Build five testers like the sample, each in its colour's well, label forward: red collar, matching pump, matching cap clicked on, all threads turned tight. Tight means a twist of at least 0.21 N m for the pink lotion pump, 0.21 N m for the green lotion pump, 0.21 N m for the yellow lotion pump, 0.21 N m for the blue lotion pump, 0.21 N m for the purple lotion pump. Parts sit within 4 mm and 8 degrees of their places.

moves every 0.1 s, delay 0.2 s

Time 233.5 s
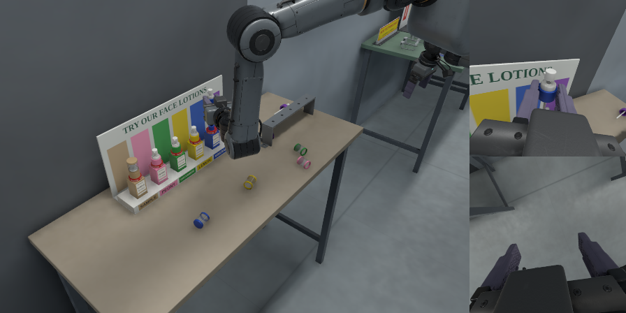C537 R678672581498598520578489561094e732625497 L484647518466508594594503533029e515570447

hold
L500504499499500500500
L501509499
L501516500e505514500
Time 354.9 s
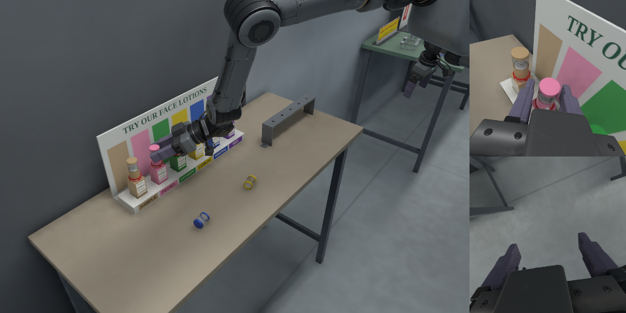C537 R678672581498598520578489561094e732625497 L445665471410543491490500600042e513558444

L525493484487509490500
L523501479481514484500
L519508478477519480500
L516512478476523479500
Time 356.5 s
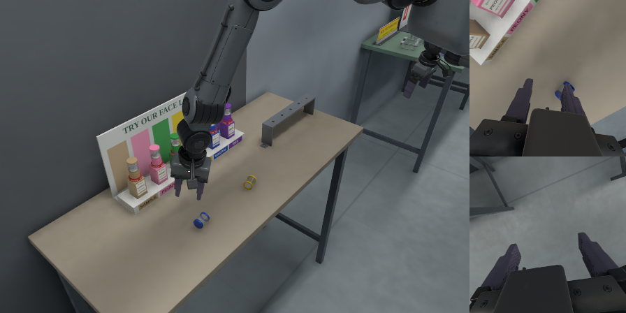C537 R678672581498598520578489561094e732625497 L474678437493599514597510479047e515542439

L513515483503520492500
L509514490502511496500
L504511497
L501506499
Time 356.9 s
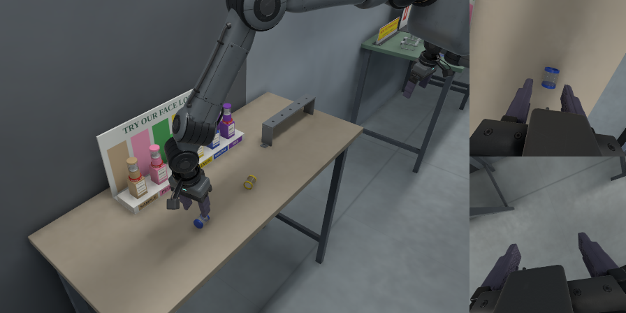C537 R678672581498598520578489561094e732625497 L480684430510598517586500449047e515552439

hold
hold
hold
L500507502
L501515503
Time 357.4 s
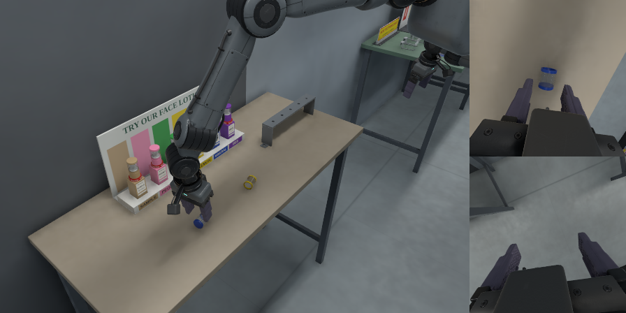C537 R678672581498598520578489561094e732625497 L480686430510598517586500449047e515554439

L503520504
L503522504500500500473
L502517503
L501510502
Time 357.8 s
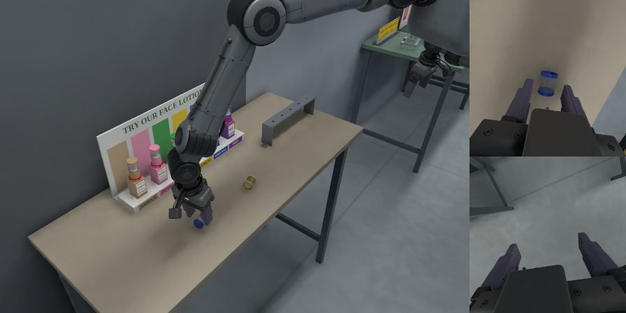C537 R678672581498598520578489561094e732625497 L481692431510598517586500449047e516561440

L499505500
L500502500
hold
L501501500500500500490
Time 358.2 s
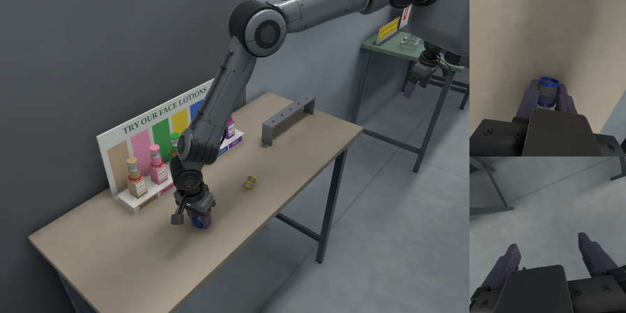C537 R678672581498598520578489561094e732625497 L481696432510598517586500449029e516564440

L501501500500500500490
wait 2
L500494500
L500486501500501500500
L499478511503505502500
L499474523507511505500
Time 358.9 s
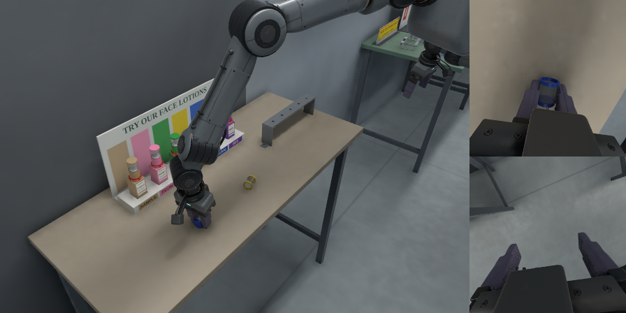C537 R678672581498598520578489561094e732625497 L481695432510598517586500449029e515561440

L500477535512519510500
L501482542516527515500
L502484544517530519500
L501484543517530522500
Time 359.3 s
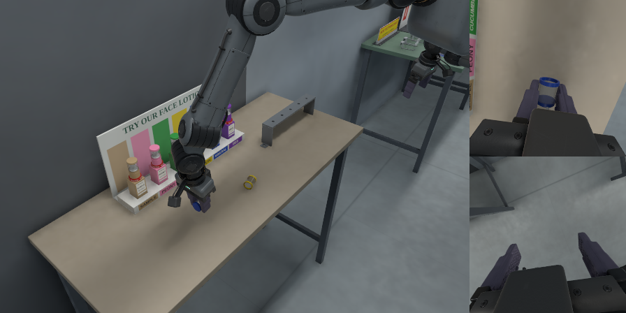C537 R678672581498598520578489561094e732625497 L481685443504596528572517432029e515550439

L500484542516530524500
L500484542515529526500
L501484543514527528500
L501484542513526530500
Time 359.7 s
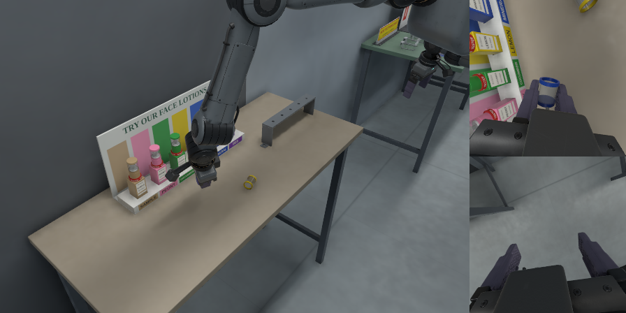C537 R678672581498598520578489561094e732625497 L481677462491585552523552418029e515548439

L501483541512525532500
L501483541511523533500
L501483541510520535500
L502482541509518536500
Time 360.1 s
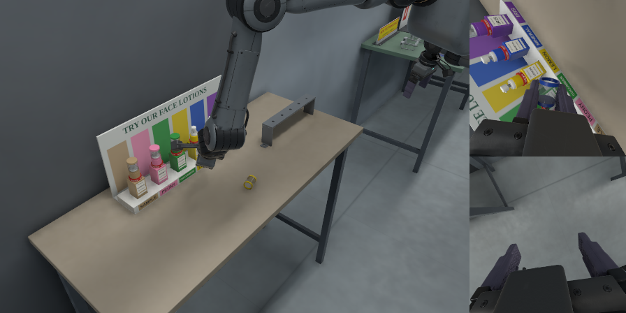C537 R678672581498598520578489561094e732625497 L481670481480566572465564432029e515553439

L502482540508516537500
L501482541508515538500
L501482541507512537500
L502482541506508534500
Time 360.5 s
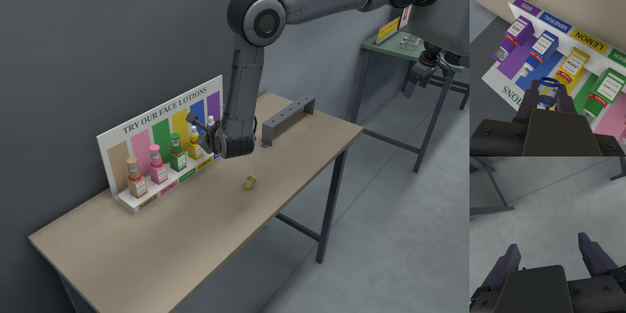C537 R678672581498598520578489561094e732625497 L482662499471542586420538454029e515562441

L502485538504505524500
L502490532502503514500e498506509
L501497520
L501505509500500502500
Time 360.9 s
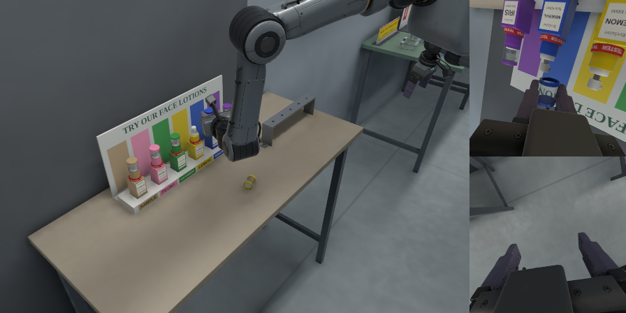C537 R678672581498598520578489561094e732625497 L483655516467521592406503466029e516569444

hold
hold
hold
hold
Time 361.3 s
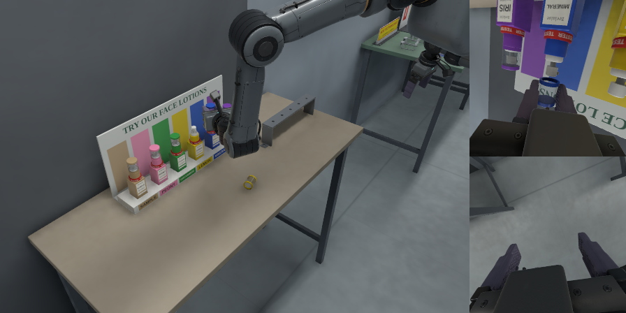C537 R678672581498598520578489561094e732625497 L483656520467520592406500466029e516571445

L500501500
L500502500
L500504500
L500507500
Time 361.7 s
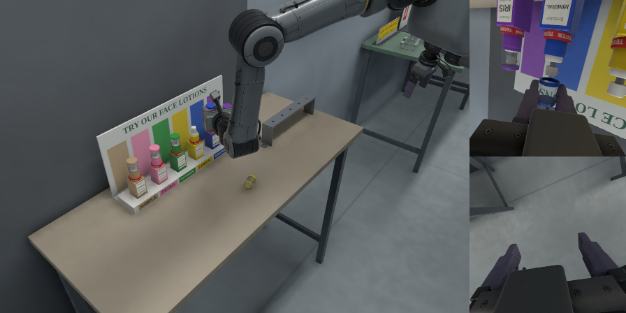C537 R678672581498598520578489561094e732625497 L483656520467520592406500466029e516571445

L500510500
L500510500
L500510500
L500509500
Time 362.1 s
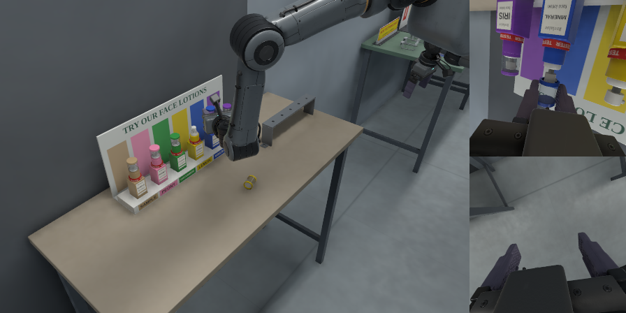C537 R678672581498598520578489561094e732625497 L483660520467520592406500466029e517575446

L500506500
L500503500
hold
hold
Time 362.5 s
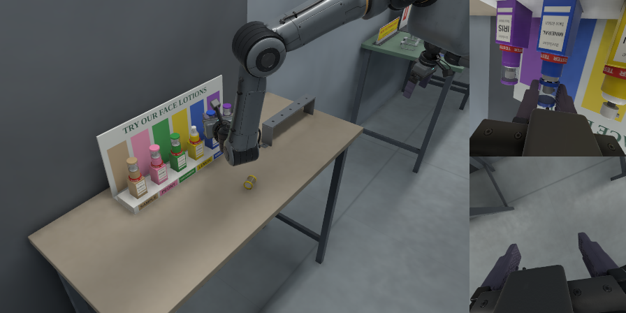C537 R678672581498598520578489561094e732625497 L483663520467520592406500466029e517578447

L500503500
L500506499
L500505499
hold
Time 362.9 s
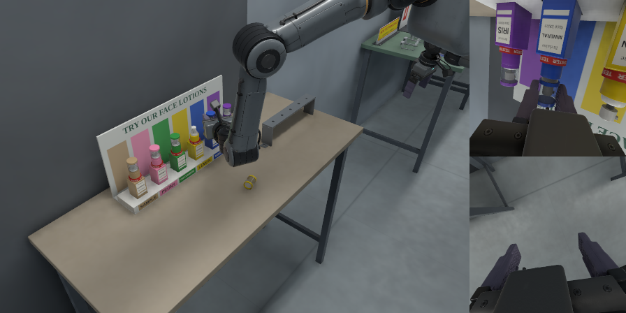C537 R678672581498598520578489561094e732625497 L483664519467520592406500466029e518579447

hold
L500503500
L500506501
L500509500
L501511500
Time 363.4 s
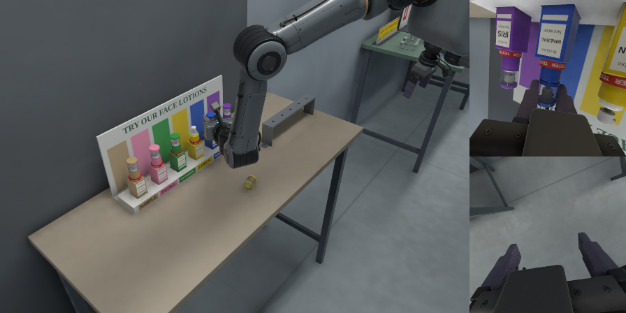C537 R678672581498598520578489561094e732625497 L483665520467519592406500466029e518580447

hold
L501511499
hold
hold
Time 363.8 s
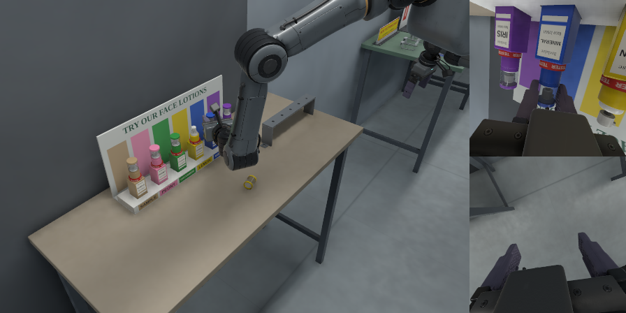C537 R678672581498598520578489561094e732625497 L483665520467518593406500467029e519582448

L501508499
L501506499
L501504499
L501502499498500499513
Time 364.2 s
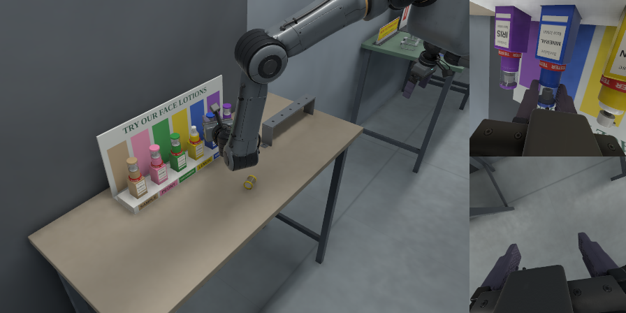C537 R678672581498598520578489561094e732625497 L483665520467518593406500467029e519581447

hold
L501502499498500500500
hold
hold
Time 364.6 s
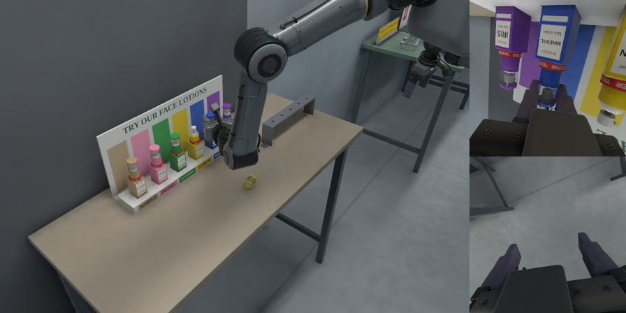C537 R678672581498598520578489561094e732625497 L483665520467519593406500467039e518581447

hold
L501495495
L504490489498500500505
L511492479490500501500
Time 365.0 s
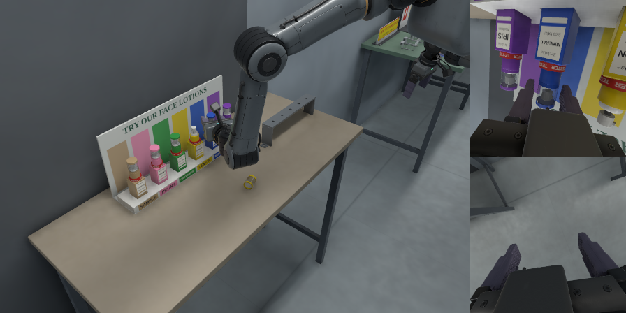C537 R678672581498598520578489561094e732625497 L483665519467520592406500467042e518579447

L519497472480501503500
L522506471470502505500
L522514474463504505500
L523518475460506504500
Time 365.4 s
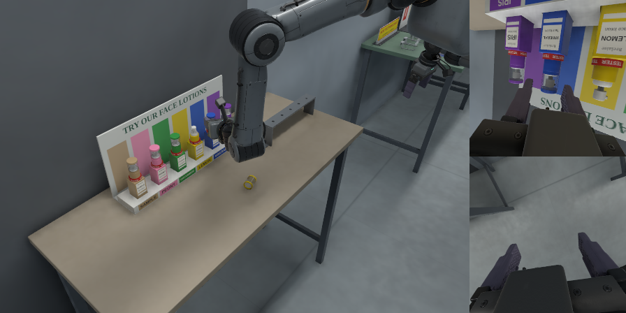C537 R678672581498598520578489561094e731625497 L489663510466538586406489468047e515560441

L523519475459508503500
L523518475460509501500
L522517475461509500500
L521516476463510498500
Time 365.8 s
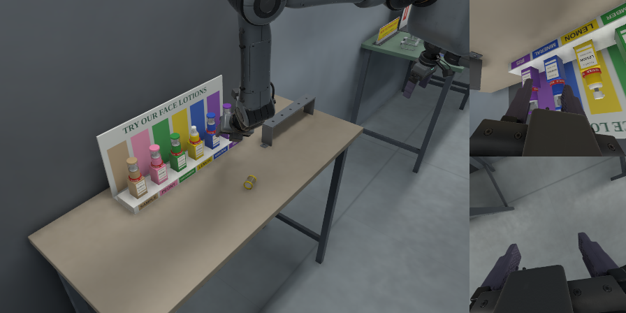C537 R678672581498598520578489561094e732625497 L499670498469579553405470490047e515542439

L519514477465510497500
L517513478467509496500
L518512479468509495500
L517512479469508494500
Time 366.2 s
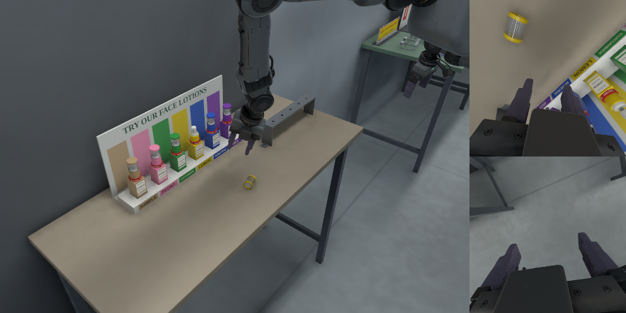C537 R678672581498598520578489561094e732625497 L508677488476597509405475521047e514547441

L516513480473507494500
L515515482480505495500
L509515487488502497500
L503512493
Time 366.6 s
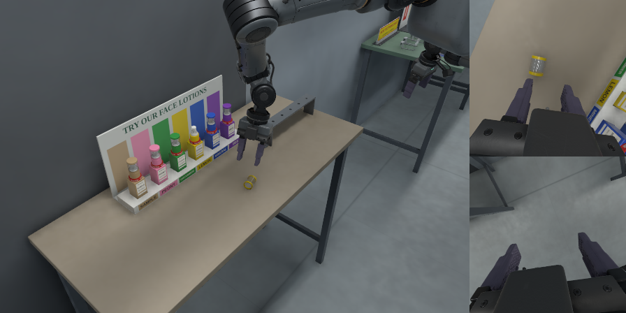C537 R678672581498598520578489561094e732625497 L516682478483594471408496539047e513565449

L500506497
hold
L501501500500500500500
L501501501
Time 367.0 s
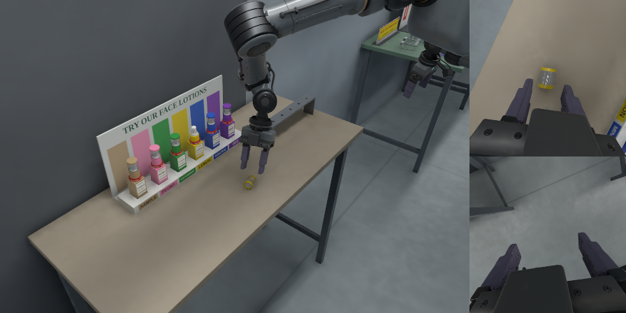C537 R678672581498598520578489561094e732625497 L517686475484592464408500540047e513568451

L500502500
L499507498
L498514495
L497519493
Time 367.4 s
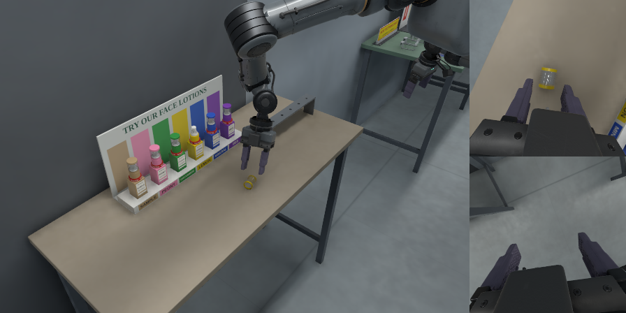C537 R678672581498598520578489561094e732625497 L517686475484592464408500540047e513569451

L497520492500500500473
L498515494
L499509496
L499504498
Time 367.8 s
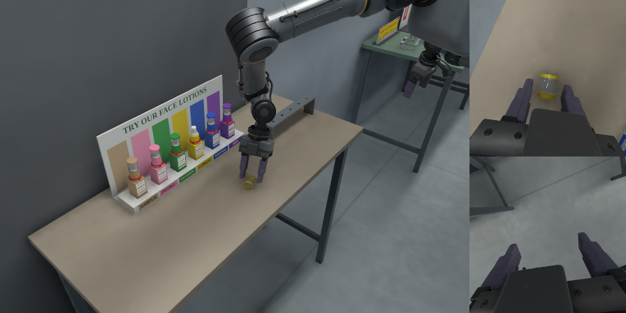C537 R678672581498598520578489561094e732625497 L516694472485592464408500540047e514573452

hold
hold
L500500501500500500490
L500500501500500500490
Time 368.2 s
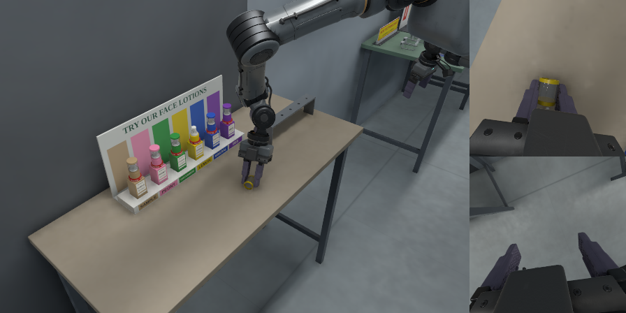C537 R678672581498598520578489561094e732625497 L516696471484592464408500540029e514573452

L500500500500500500490
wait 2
L500499500
L500494501
L499487504501499501500
L491478509505496505500
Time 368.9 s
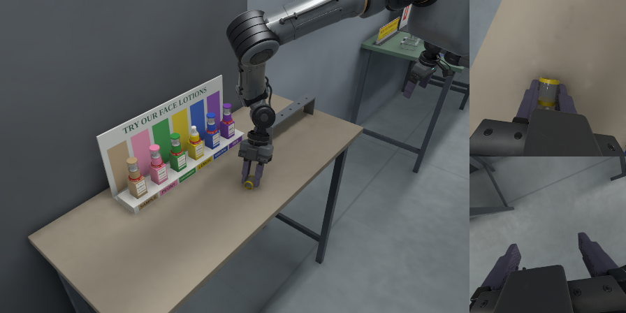C537 R678672581498598520578489561094e732625497 L516695472484592464409500540029e514573451

L483472515511492509500
L476474517519487513500
L473479519525483516500
L472481519528481517500
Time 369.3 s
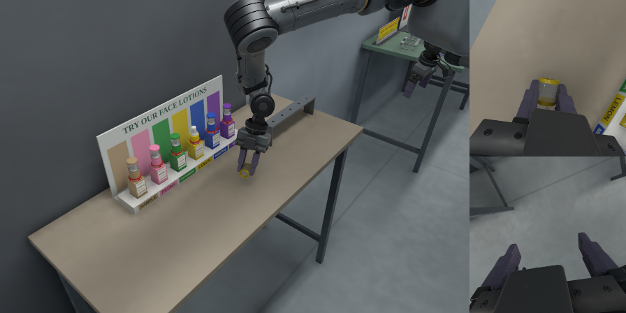C537 R678672581498598520578489561094e732625497 L509684477476594477405482528029e513561447

L472481519530481516500
L472481519532482514500
L472480519533482512500
L472479518534483510500
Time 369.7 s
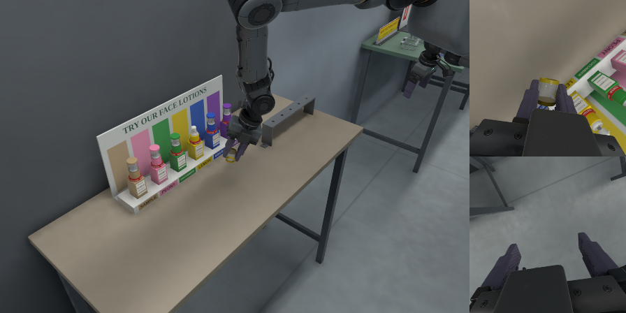C537 R678672581498598520578489561094e731625497 L497676486456589509411457486029e514546441

L472478518535484509500
L472478517536485508500
L472478517536487506500
L472478517536489505500
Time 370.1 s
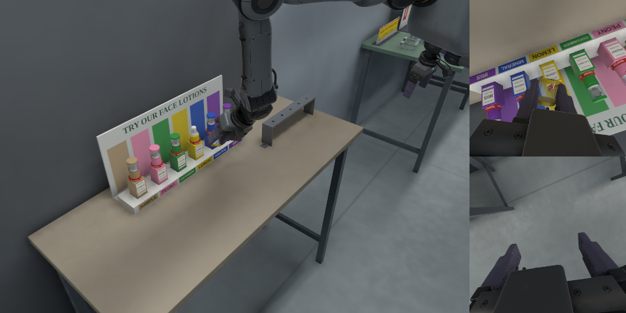C537 R678672581498598520578489561094e732625497 L485666494440570538425465444029e514546440

L473478516534491504500
L475480515526494502500
L478485513517497501500
L485495509509498501500
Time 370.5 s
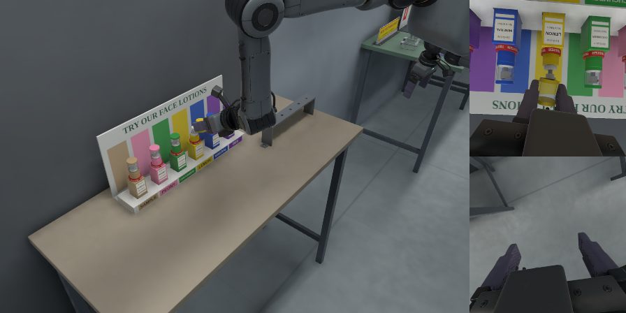C537 R678672581498598520578489561094e732625497 L474657501431544557435494425029e514555441

L494504504
L499505501
hold
hold
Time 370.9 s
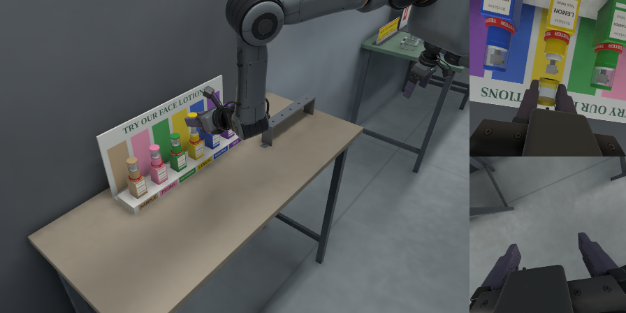C537 R678672581498598520578489561094e732625497 L470657504429539559436500423029e514558441

hold
L501503500
L500505500
L500508500
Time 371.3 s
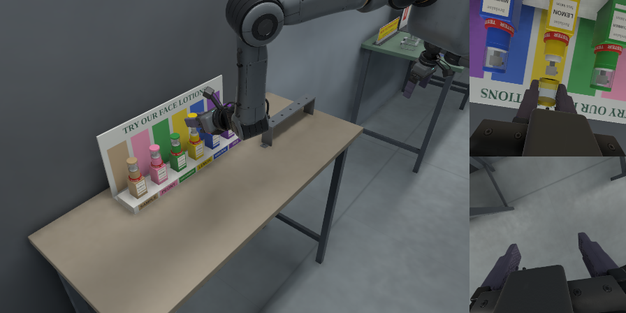C537 R678672581498598520578489561094e732625497 L470657503429539559436500423029e514558441

L500510500
L500511500
L501510500
L500507500
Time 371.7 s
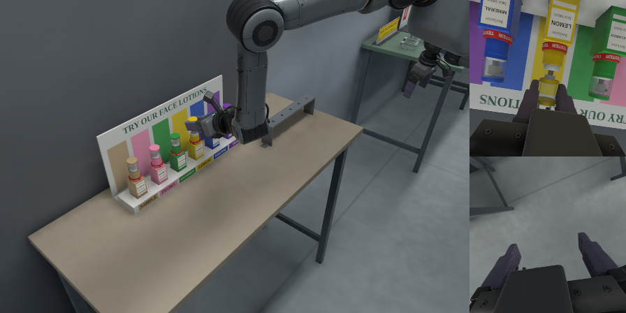C537 R678672581498598520578489561094e732625497 L470661504429539559436500423029e515562442

L500505500
hold
hold
hold
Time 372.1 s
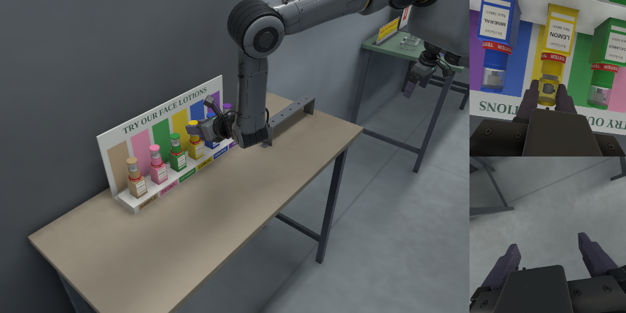C537 R678672581498598520578489561094e732625497 L470663504429539559436500423029e515565442

L499502499
L499505499
hold
hold
L500501500
